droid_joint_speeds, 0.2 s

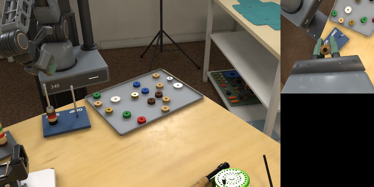R joints 20 20 102 17 96 22, 396 -63 229, -46 46 -76, 71 71 0, 19. Torso joints 412. Base. Camera 1396 -92 729, -79 28 -55, 36 93 -4

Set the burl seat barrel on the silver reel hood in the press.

[0.12, 0.28, -0.28, -0.14, 0.06, -0.19, 0.86, 0.000, 0.000, 0.000, 0.00]
